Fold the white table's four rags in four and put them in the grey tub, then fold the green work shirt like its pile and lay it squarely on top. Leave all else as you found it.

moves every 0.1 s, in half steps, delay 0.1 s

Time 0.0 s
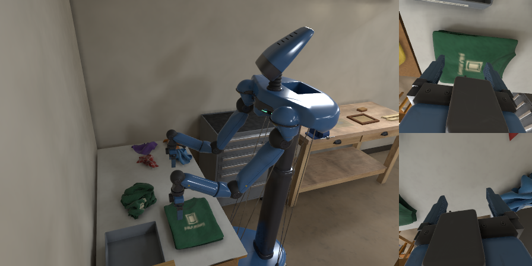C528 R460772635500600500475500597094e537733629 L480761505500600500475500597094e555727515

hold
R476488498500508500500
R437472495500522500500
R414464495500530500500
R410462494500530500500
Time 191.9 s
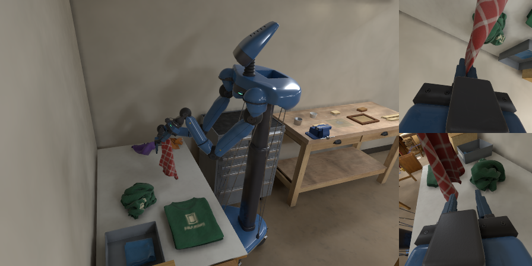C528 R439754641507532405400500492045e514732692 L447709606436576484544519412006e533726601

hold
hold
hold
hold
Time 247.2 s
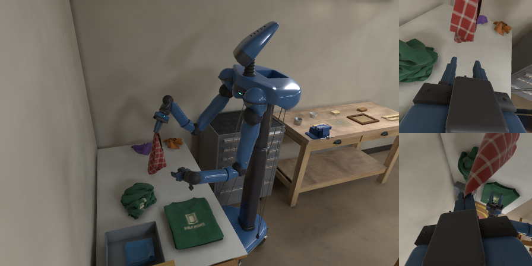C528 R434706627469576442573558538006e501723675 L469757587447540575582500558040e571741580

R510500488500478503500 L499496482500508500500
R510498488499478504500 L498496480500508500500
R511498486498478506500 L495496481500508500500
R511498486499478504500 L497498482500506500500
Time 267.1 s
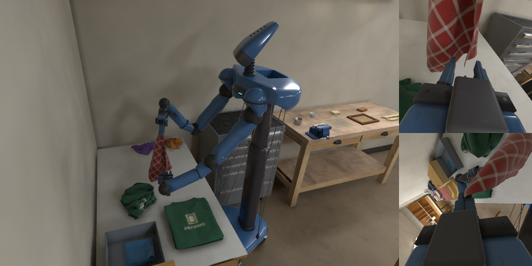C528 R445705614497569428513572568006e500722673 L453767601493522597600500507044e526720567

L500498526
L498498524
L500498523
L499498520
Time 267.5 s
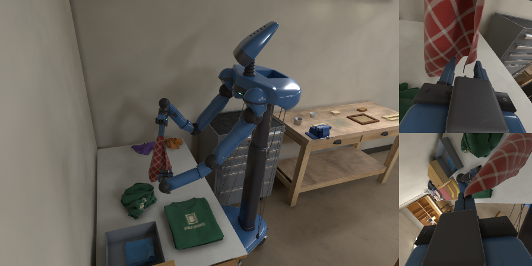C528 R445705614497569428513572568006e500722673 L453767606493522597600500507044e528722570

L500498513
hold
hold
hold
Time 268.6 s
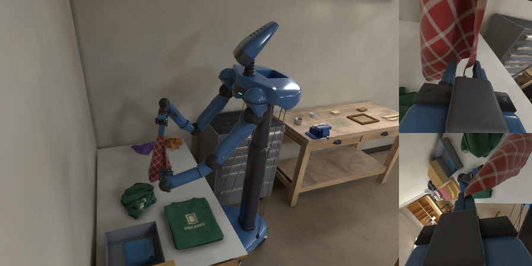C528 R445705614497569428513572568006e500722673 L453767609493522597600500507039e528723571

hold
L500500500500500500495
hold
L500500500500500500495
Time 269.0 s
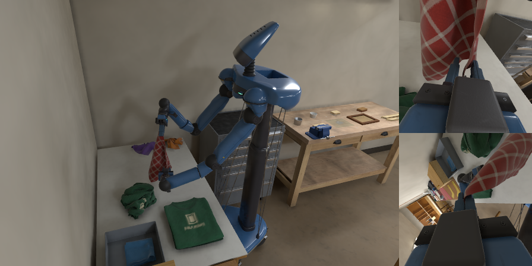C528 R445705614497569428513572568006e500722673 L453767609493522597600500507029e528723571

hold
L500498500500500500495
hold
L503498500500500500495
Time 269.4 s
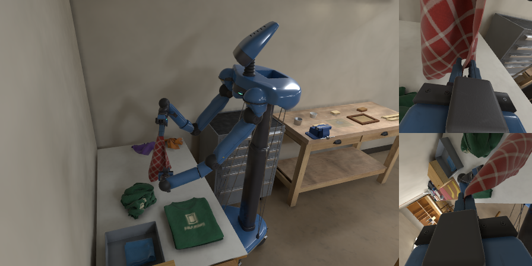C528 R445705614497569428513572568006e500722673 L453766609493522597600500507019e528723571

L503500500
L500500500500500500496
hold
L500500500500500500497
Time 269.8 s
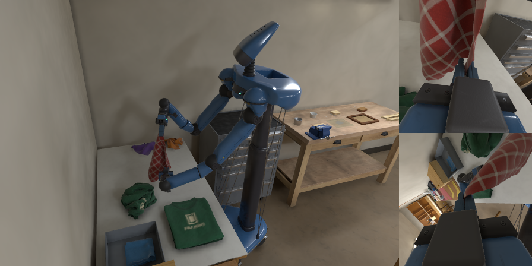C528 R445705614497569428513572568006e500722673 L453766609493522597600500507010e528723571

hold
L500498500499500502497
hold
L502500501
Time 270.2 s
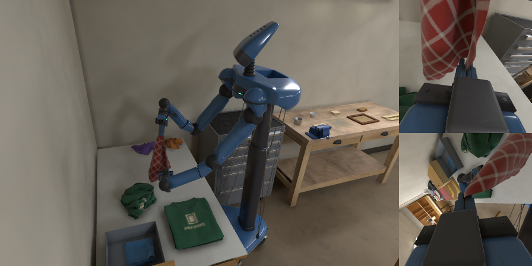C528 R445705614497569428513572568006e500722673 L453766609493522597600500507006e528723571

hold
hold
hold
hold
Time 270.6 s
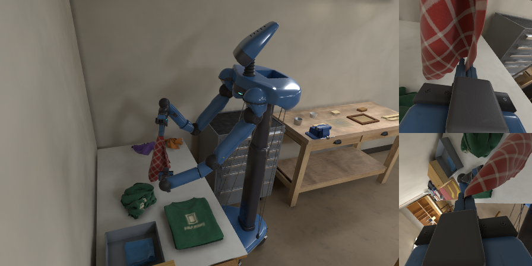C528 R445705614497569428513572568006e500722673 L453767609493522597600500507006e529723571

hold
hold
hold
hold
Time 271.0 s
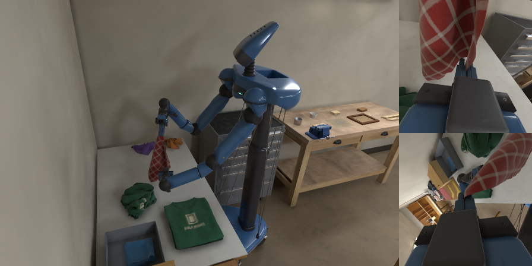C528 R445705614497569428513572568006e500722673 L453767609493522597600500507006e529723571

hold
hold
hold
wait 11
R497502523498510490500 L500490497489498501500
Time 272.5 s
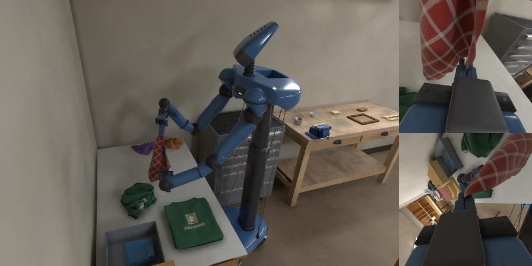C528 R445705614497569428513572568006e500722673 L453767609493522597600500507006e529723571

R491504546495518481500 L499482492476494501500
R492504555495522478500 L501478493470492502500
R492506555495522478500 L499476494470492502500
R490508551495522478500 L499476494470492502500
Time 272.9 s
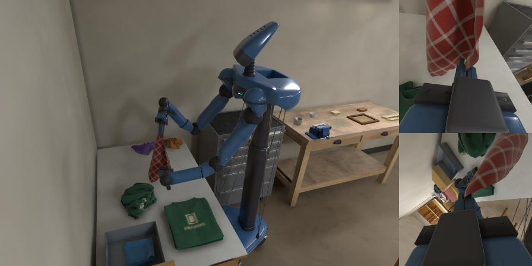C528 R443706622497568426528571564006e501723678 L453763607489537592599502511006e535728573

R489508548495522478500 L499476492470490502500
R489508545495522478500 L498476490472490503500
R490508544495522478500 L498476493472492503500
R492510542495522478500 L498474496470492502500
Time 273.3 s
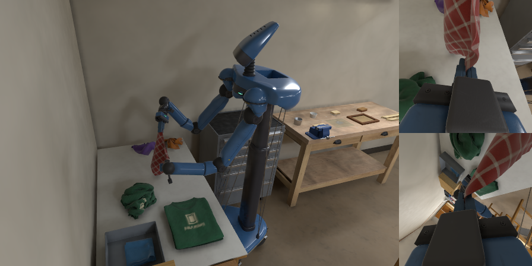C528 R441708633496565424550567554006e502725684 L452758606482556581598507517006e540732576

R493510541495520478500 L498474496470492502500
R491510539495520478500 L498474496470492502500
R491510536494518479500 L498472493472492503500
R491510534493514484500 L497472495472490503500
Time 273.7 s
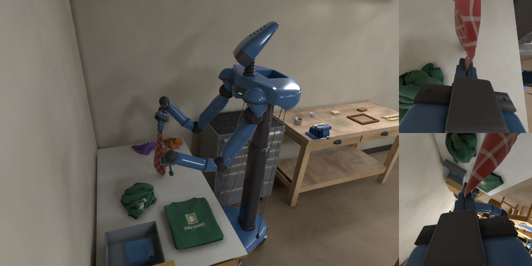C528 R439710642494563422569559542006e503726689 L452753604477573564597513521006e541732579

R492510532492508488500 L497472495471490505500
R493512531491506485500 L497470497469492506500
R493514531491506482500 L496470499471492507500
R493514531493506484500 L496470499472492506500
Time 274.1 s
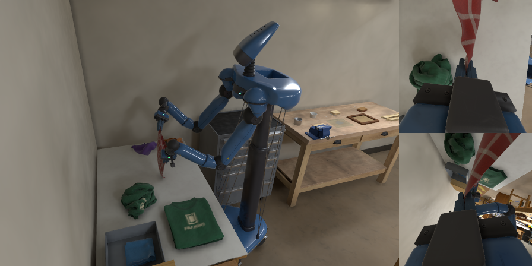C528 R437713649496558419579552533006e504726693 L451746603470584545595521524006e540732583

R493514531493504487500 L496470499471490505500
R493516528491504485500 L494468501469490506500
R494516526493506484500 L493468502469492506500
R495516525493506484500 L495468503469492506500
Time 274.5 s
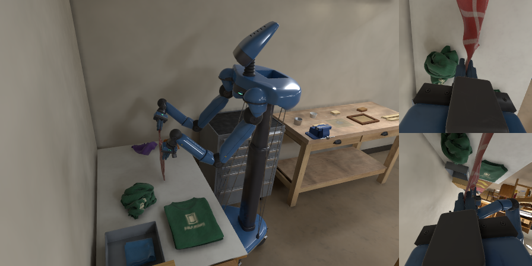C528 R435716656499553415586544527006e504726697 L450739603464590523592531525006e538731587

R494518523493504487500 L496466505469490506500
R494518523493504487500 L496464505471490507500
R495518522494506482500 L496464505472492506500
R495520519494506479500 L495464506471492505500
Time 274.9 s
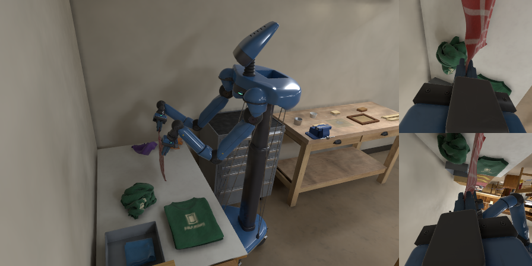C528 R434720661502548412591535521006e504726700 L449732604459591499589540523006e535728594

R495518516492504481500 L495466506472490506500
R497510510496502489500 L496478505482494503500
R499502504 L499492502
hold
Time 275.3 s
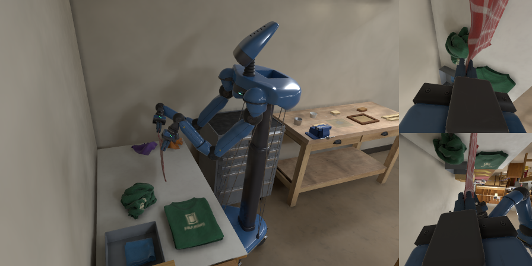C528 R433724665505543410596524517006e504725701 L448725605457588480586547520006e532726600

hold
hold
hold
hold
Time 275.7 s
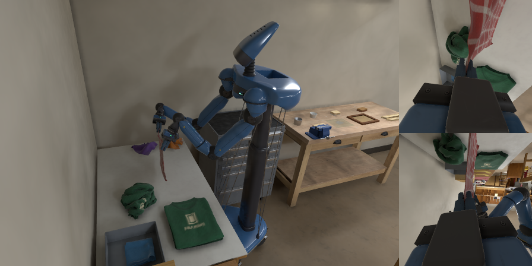C528 R433724665505544410596524517006e504725702 L448725605457588479586547519006e532726600

hold
hold
hold
hold
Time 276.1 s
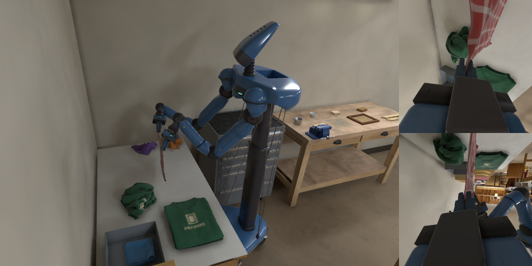C528 R433724665505544410596524517006e504725702 L448725605457588479586547519006e532726600

hold
hold
hold
hold
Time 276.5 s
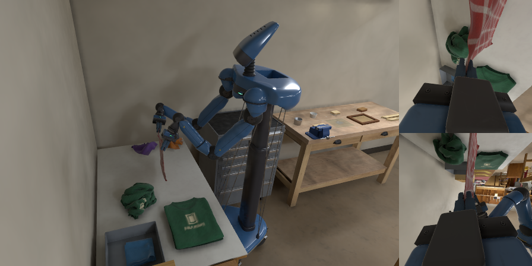C528 R433724665505544410596524517006e504725701 L448725605457588480586547519006e532726600

hold
hold
hold
hold
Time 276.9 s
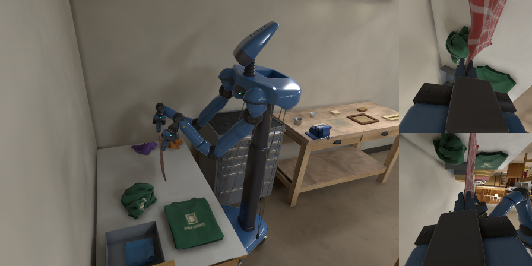C528 R433724665505544410596524517006e504725702 L448725605457588480586547519006e532726600

hold
hold
hold
hold
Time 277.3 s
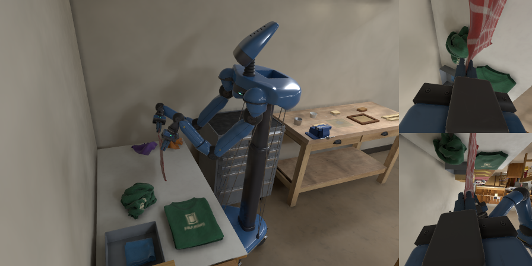C528 R433724665505544410596524517006e504725702 L448725605457588479586547519006e532726600

hold
hold
hold
hold
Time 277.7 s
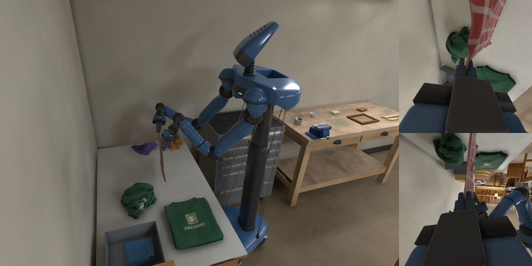C528 R433724665505544410596524517006e504725701 L448725605457588479586547519006e532726600

hold
hold
hold
hold
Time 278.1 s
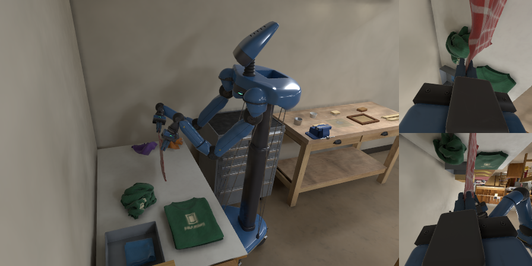C528 R433724665505544410596524517006e504725701 L448725605457588479586547519006e532726600

hold
hold
hold
hold
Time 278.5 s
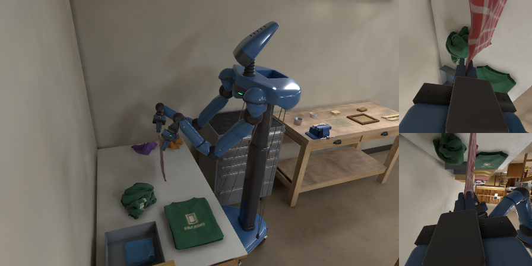C528 R433724665505544410596524517006e504725701 L448725605457588479586547519006e532726600

hold
hold
hold
hold
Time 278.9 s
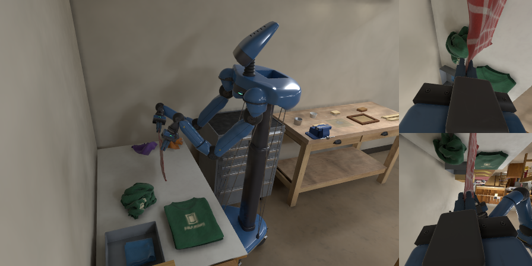C528 R433724665505544410596524517006e504725702 L448725605457588479586547519006e532726600

hold
hold
hold
hold
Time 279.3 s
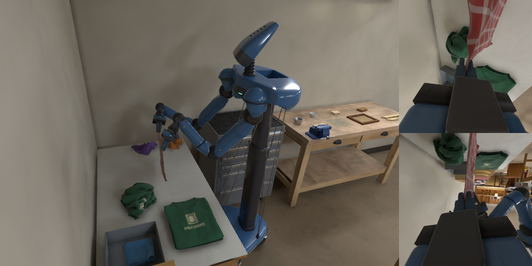C528 R433724665505544410596524517006e504725702 L448725605457588479586547519006e532726600

hold
hold
hold
R467506499513506500500 L469504493501500496500
R439514499524510499500 L442510489503498490500
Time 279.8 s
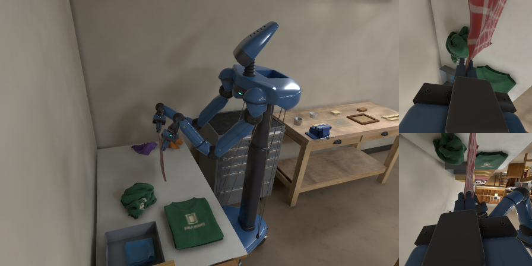C528 R433724665505544410596524517006e504725701 L448725605457588480586547519006e532726600

R450520501527510499500 L452518492504498488500
R480528502521508499500 L480528496502500491500
R511540506 L512538502501500496500
R535550511 L536548506
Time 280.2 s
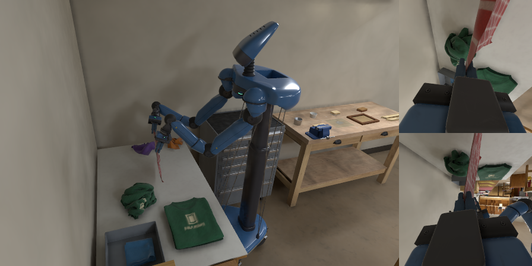C528 R423729665500558419597520515006e498721700 L438730604464591481589540521006e525721600

R545550511 L547550512500500500500
R544548512501500498500 L544550512500500497500
R540548511 L541548510501500496500
R539548509503498497500 L541548510502500494500
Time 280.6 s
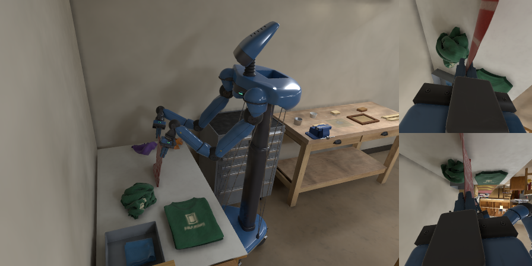C528 R432740667499559420597520514006e507728700 L447740606465592481590539521006e534727599

R544546510 L542546511502500494500
R547542512501498496500 L545544511502500494500
R548540513 L550540512502500494500
R550538512 L550538512501500493500
